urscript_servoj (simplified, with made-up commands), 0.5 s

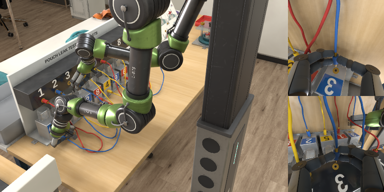R joints -35 14 92 -28 -102 -61, 538 55 203, 28 33 -90, -14 94 31, 5, tips 0 -10 126, 12 12 130, -12 12 131. L joints -1 -1 82 -24 -65 -78, 517 209 28, 29 -32 -90, 10 95 -30, 5, tips 0 10 126, 12 -12 131, -12 -12 131. Torso joints 827. Base. Camera -337 856 971, 45 -68 -58, -84 -53 -2
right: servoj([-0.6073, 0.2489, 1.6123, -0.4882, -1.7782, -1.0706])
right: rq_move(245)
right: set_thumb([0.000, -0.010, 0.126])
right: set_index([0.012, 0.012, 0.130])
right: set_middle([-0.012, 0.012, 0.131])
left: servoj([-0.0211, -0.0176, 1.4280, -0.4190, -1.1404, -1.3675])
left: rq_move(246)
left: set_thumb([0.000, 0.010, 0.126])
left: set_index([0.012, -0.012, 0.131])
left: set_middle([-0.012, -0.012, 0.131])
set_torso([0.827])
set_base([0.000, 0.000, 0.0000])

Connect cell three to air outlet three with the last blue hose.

right: servoj([-0.5868, 0.2976, 1.5499, -0.4834, -1.7819, -1.0561])
right: rq_move(255)
right: set_thumb([0.000, 0.005, 0.116])
right: set_index([0.012, -0.003, 0.121])
right: set_middle([-0.012, -0.004, 0.121])
left: servoj([-0.0188, 0.0405, 1.3650, -0.4165, -1.1445, -1.3724])
left: rq_move(255)
left: set_thumb([0.000, -0.006, 0.116])
left: set_index([0.012, 0.004, 0.121])
left: set_middle([-0.012, 0.004, 0.121])
